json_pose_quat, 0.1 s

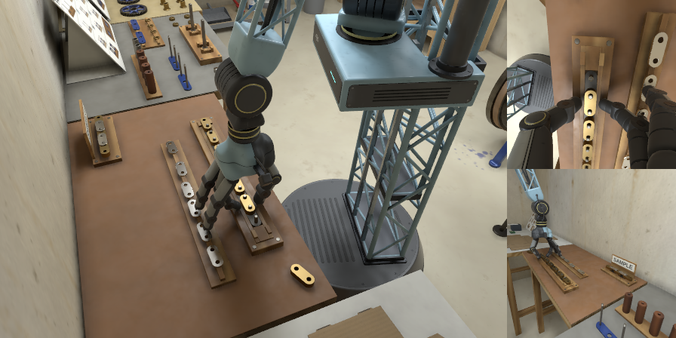R 387 360 44, 0 0 -100, 95 31 0, 29, tips 0 -29 176, 30 96 176, 0 23 178, -30 96 176. Camera 404 949 672, -4 -74 -67, -100 6 -1
{"arm": {"position": [0.387, 0.360, 0.044], "rotation": [0.002, -0.586, -0.810, 0.000], "gripper": 0.029, "thumb": [0.000, -0.029, 0.176], "index": [0.030, 0.096, 0.176], "middle": [0.000, 0.023, 0.178], "ring": [-0.030, 0.096, 0.176]}}

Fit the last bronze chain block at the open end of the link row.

{"arm": {"position": [0.386, 0.361, 0.050], "gripper": 0.030, "thumb": [0.000, -0.028, 0.176], "index": [0.030, 0.114, 0.165], "middle": [0.000, 0.025, 0.178], "ring": [-0.030, 0.113, 0.166]}}
